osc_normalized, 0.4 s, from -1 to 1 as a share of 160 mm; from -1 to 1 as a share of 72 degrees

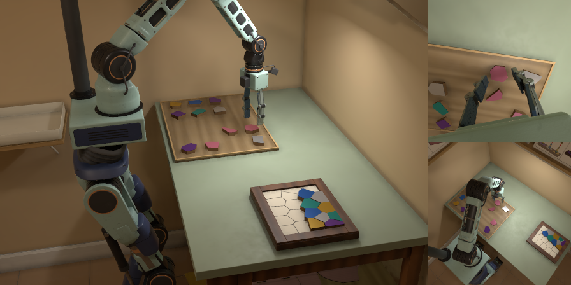R 515 188 69, 0 1 -100, 39 -92 -1, 66. Base. Camera 39 -1551 907, 16 87 -47, 98 -20 -3

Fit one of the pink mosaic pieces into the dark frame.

[-0.005, 0.038, -0.027, 0.002, 0.002, 0.012, 0.04, 0.000, 0.000, 0.000]
